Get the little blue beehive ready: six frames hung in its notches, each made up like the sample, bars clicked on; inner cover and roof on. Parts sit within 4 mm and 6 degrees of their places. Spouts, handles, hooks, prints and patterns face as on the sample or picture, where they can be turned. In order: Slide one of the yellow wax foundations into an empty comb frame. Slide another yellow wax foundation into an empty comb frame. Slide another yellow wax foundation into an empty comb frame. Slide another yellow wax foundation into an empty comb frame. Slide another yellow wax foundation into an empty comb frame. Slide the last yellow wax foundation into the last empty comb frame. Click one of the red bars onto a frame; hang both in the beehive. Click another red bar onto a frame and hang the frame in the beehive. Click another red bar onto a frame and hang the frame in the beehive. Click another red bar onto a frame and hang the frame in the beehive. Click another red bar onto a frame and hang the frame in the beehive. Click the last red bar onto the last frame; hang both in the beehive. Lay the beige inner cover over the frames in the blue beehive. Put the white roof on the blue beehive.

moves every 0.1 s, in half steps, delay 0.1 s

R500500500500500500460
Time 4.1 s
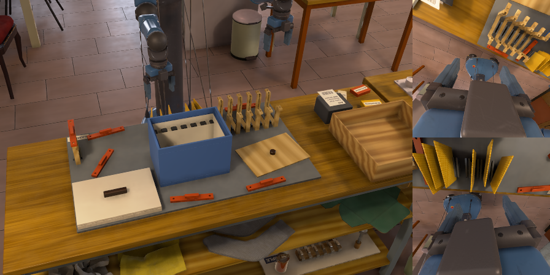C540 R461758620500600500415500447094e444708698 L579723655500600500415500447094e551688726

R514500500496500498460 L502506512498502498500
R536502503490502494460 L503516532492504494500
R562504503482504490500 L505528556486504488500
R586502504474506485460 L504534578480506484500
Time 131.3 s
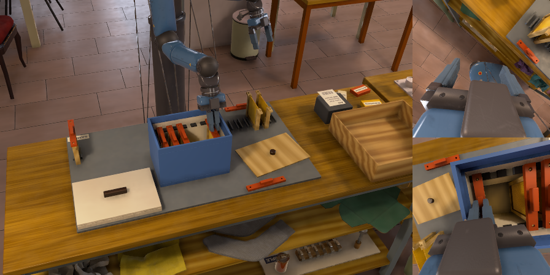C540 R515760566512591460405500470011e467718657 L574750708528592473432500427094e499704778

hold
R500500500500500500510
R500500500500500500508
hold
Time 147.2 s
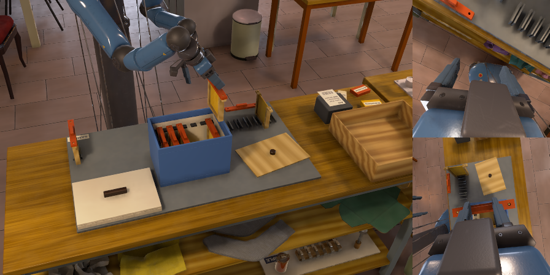C540 R514711570556580520534500406049e435707604 L497772667522592468417500444094e442727753

B489472487
B492480491
B496489495
hold
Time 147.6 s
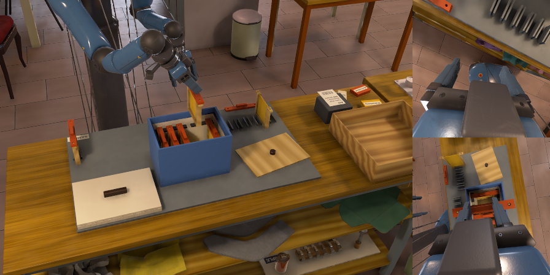C540 R497710564557580518531500405049e418707600 L484772661521592467415500447094e431727748

hold
hold
hold
hold
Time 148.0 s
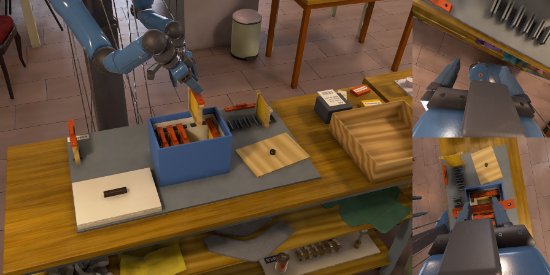C540 R499711564556581518531500405049e417707599 L486772661521592467415500447094e430727748

hold
hold
hold
hold
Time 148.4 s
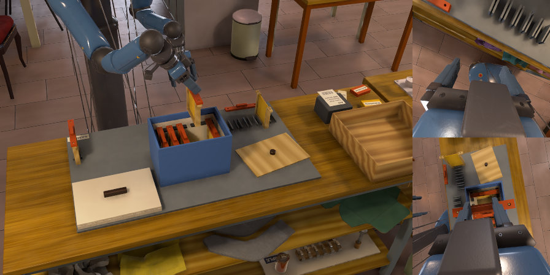C540 R497711563557581518530500405049e417707599 L484772661521592467415500447094e430727748

hold
E507501
E530503
E562506
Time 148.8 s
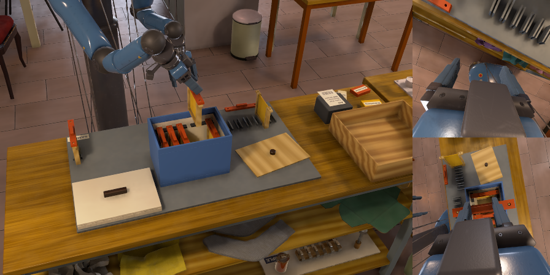C540 R498711564556581518531500405049e417707599 L485772661521592467415500447094e430727748

E590508
E604510
E598509
E573507
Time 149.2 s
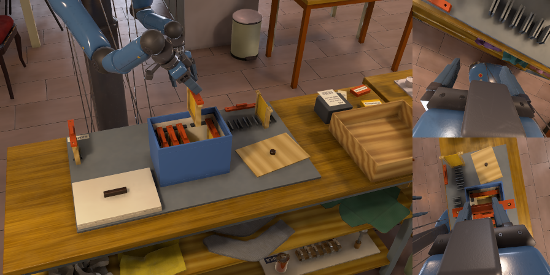C540 R498711564556581518531500405049e417707599 L485772661521592467415500447094e430727748

hold
hold
hold
hold
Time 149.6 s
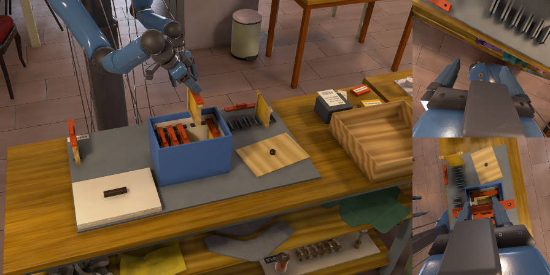C540 R498711564556581518531500405049e417707599 L485772661521592467415500447094e430727748

hold
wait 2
R500512497
R502528494
R503542495
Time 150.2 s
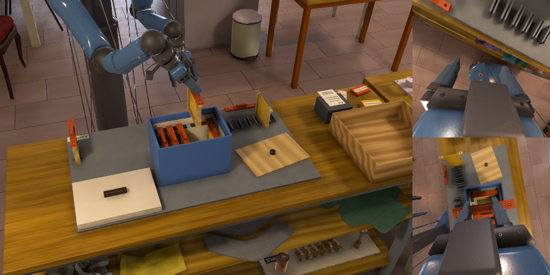C540 R498712563556581518531500405049e416708599 L485772661521592467415500447094e430727748

R502550497
R501544498
R500532500
R499514502
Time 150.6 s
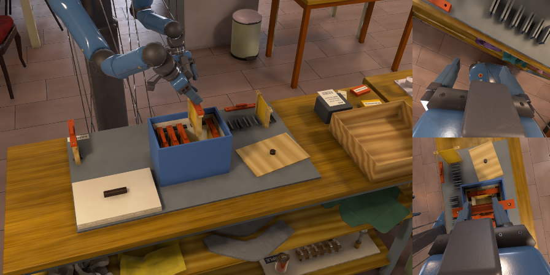C540 R499722563556581518531500405049e414711601 L485772661521592467415500447094e430727748

hold
hold
R500500500
hold
hold
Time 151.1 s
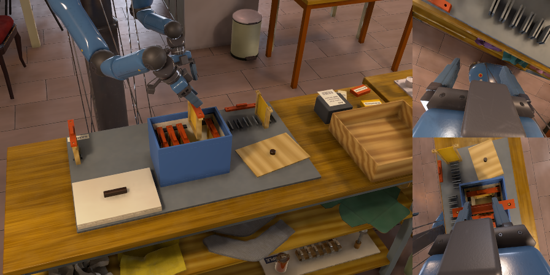C540 R499724563556581518531500405049e414712602 L485772661521592467415500447094e430727748

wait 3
R498498499
hold
R499498502
R499498502
hold
R500502500
R498516499500500503500
R497534498
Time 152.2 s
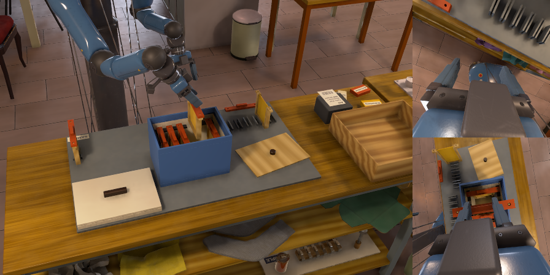C540 R498724563556581518531500405049e414712602 L485772661521592467415500447094e430727748

R498552499
R498566499
R497574500
R497578500499500502500
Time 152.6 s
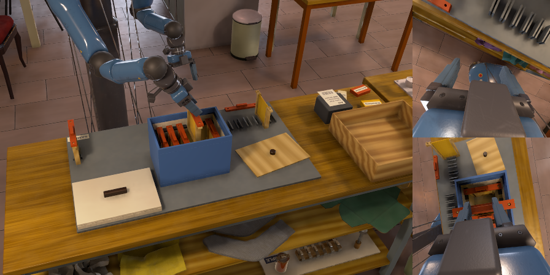C540 R498735562555581518531500405049e412715604 L485772661521592467415500447094e430727748

R500574500
R500568500
R500552500
R499536502
